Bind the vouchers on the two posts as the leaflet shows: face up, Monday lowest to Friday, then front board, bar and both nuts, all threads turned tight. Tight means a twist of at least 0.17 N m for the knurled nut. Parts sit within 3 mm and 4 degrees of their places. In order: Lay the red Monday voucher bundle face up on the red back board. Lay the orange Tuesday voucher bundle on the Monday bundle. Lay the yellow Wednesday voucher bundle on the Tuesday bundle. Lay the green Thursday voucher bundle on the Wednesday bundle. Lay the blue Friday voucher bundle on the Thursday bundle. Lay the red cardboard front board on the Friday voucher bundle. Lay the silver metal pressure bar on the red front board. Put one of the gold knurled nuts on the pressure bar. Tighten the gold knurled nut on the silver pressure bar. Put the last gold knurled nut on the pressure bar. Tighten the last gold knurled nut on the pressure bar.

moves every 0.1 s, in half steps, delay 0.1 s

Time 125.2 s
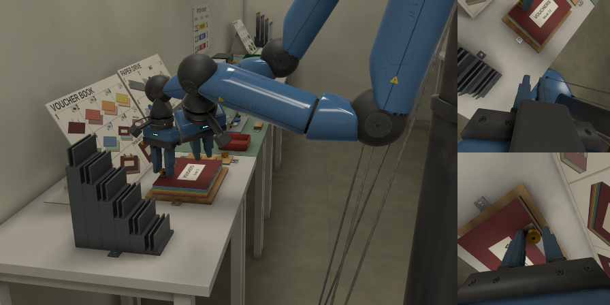C520 R455623546500600500410500544032e532544542 L485589489498585553593482531015e562553436

R500500500500390500500
R500500500500390500500
R500498500500390500500
R500498500500390500500
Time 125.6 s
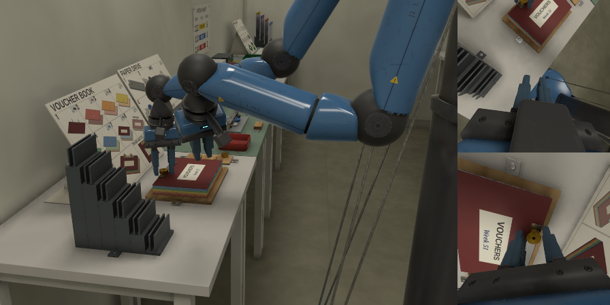C520 R455623546500600500407500462032e533544542 L485589489498585553593482531015e562553436

R500498500501390499500
R500500500501390499500
R501500499499390499500
R500498500499390499500
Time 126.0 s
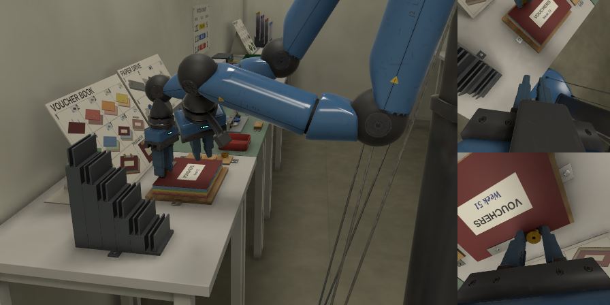C520 R455623546500600501466501406032e532544542 L485589489498585553593482531015e562553436

R500498500500390500500
R500500500500390500500
R501500499500388500500
R500498500500390500500
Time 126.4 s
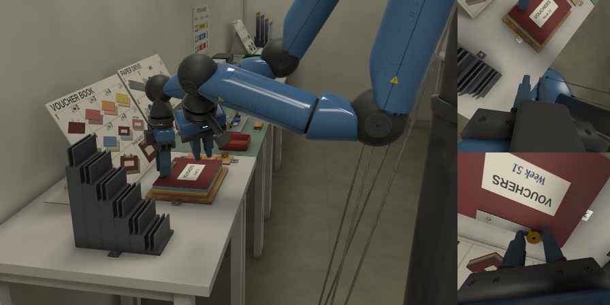C520 R455623546500600500547500412032e532544542 L485589489498585553593482531015e562553436

R501500501500390500500
R500500500500390500500
R500500500500390500500
R500498500500390500500
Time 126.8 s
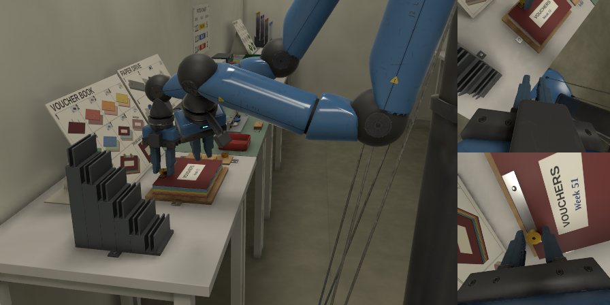C520 R455623546500600500597500476032e532544542 L485589489498585553593482531015e562553436

R500498500500390500500
R500498500500390500500
R500500500500396500484
R500500500500432500500
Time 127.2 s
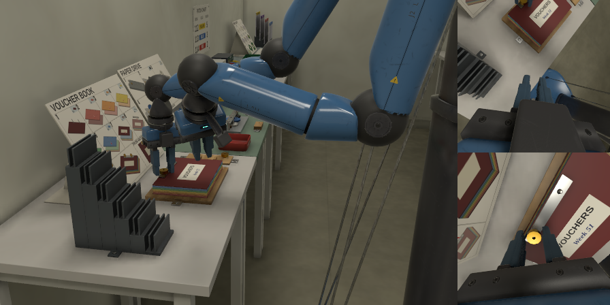C520 R455623546500600500583500556032e532544542 L485589489498585553593482531015e562553436

R501500499500478500500
R501498499500536500500
R501500499500582500500
R501500499501602501500
